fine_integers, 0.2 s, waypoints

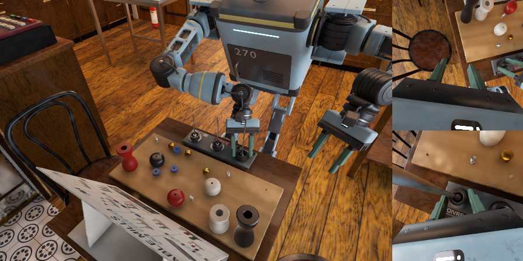R 444 100 797, 49 29 -82, 50 -86 0, 48. L 501 338 947, 43 -20 -88, -43 -90 -1, 50. Base. Camera 1007 301 1430, -61 -43 -66, -54 84 -5
44377,9995,79696,-27613,-7460,-8544,4793,50144,33769,94692,28744,-6540,7328,5001,0,0,0

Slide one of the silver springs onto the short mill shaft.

44389,10007,82228,-27605,-7458,-8553,4793,50141,33768,94698,28747,-6542,7331,5001,16,14,-1
